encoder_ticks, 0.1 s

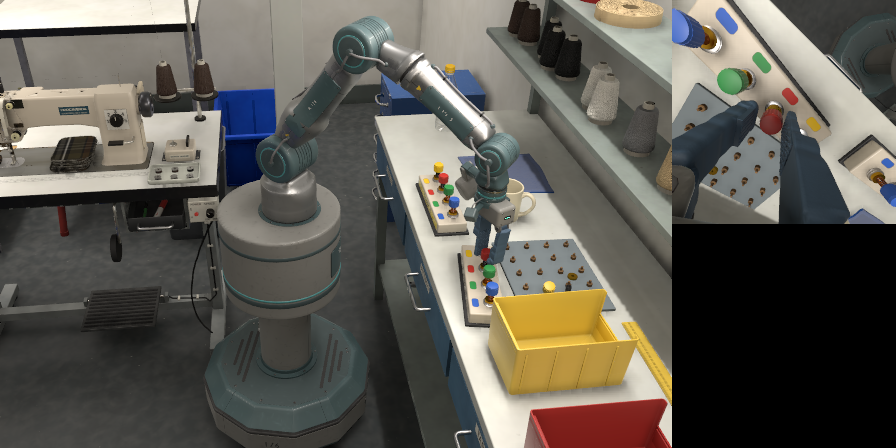R joints 27 28 94 -1 57 -63, 533 -263 81, -1 -1 -100, -58 81 0, 33. Torso joints 14. Camera 357 -1580 1025, -10 82 -56, 99 12 0
2360,2370,3119,2041,2701,1336,33,14

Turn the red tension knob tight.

2372,2369,3122,2046,2701,986,33,14
